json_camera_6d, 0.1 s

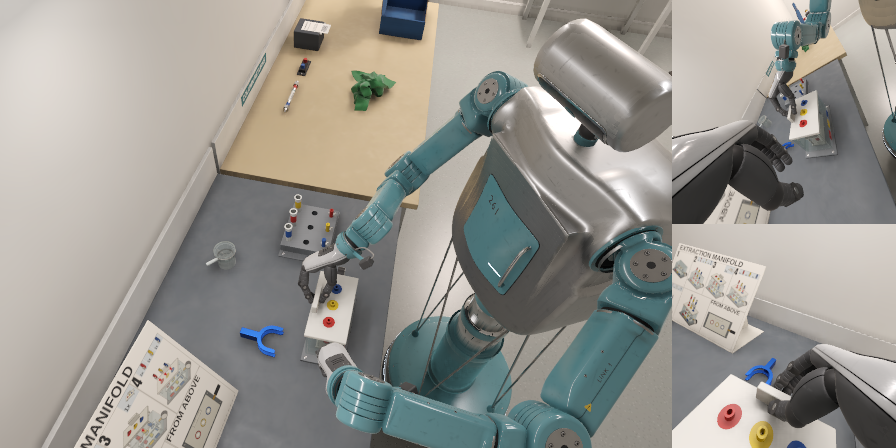R -46 169 1067, -10 91 40, -99 -14 9, 7, tips 16 34 124, 24 56 125, 7 56 125. L -1 294 865, -6 63 78, 41 72 -55, 28, tips 15 -25 125, 21 -68 125, 4 -69 125. Base. Camera 1066, 6 -63 -77
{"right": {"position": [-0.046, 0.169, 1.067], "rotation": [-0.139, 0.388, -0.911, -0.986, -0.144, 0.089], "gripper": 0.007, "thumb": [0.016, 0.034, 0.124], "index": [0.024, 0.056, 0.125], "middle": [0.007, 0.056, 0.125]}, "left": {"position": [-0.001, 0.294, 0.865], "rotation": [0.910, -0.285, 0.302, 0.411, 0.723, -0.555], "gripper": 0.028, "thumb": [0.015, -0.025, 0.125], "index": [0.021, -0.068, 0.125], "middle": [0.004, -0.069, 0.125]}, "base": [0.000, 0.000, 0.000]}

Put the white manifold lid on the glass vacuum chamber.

{"right": {"position": [-0.046, 0.169, 1.068], "rotation": [-0.141, 0.389, -0.911, -0.985, -0.143, 0.092], "gripper": 0.005, "thumb": [0.015, 0.033, 0.124], "index": [0.024, 0.056, 0.125], "middle": [0.007, 0.056, 0.125]}, "left": {"position": [-0.001, 0.294, 0.866], "rotation": [0.910, -0.285, 0.302, 0.411, 0.723, -0.555], "gripper": 0.028, "thumb": [0.015, -0.025, 0.124], "index": [0.021, -0.068, 0.125], "middle": [0.004, -0.069, 0.126]}, "base": [0.000, 0.000, 0.000]}
